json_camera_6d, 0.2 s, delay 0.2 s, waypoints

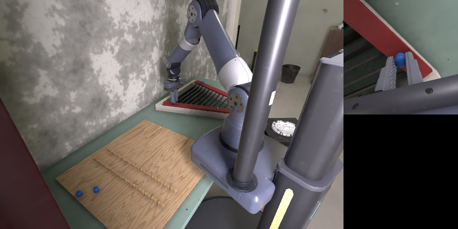R 14 -87 1159, 3 86 52, -72 38 -59, 18. Base. Camera 615, -3 -85 -53
{"arm": {"position": [0.014, -0.087, 1.159], "rotation": [0.698, 0.351, -0.624, -0.715, 0.381, -0.586], "gripper": 0.018}, "base": [0.000, 0.000, 0.000]}

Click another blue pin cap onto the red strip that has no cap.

{"arm": {"position": [0.015, -0.078, 1.165], "rotation": [0.692, 0.367, -0.621, -0.721, 0.379, -0.579], "gripper": 0.000}, "base": [0.000, 0.000, 0.000]}
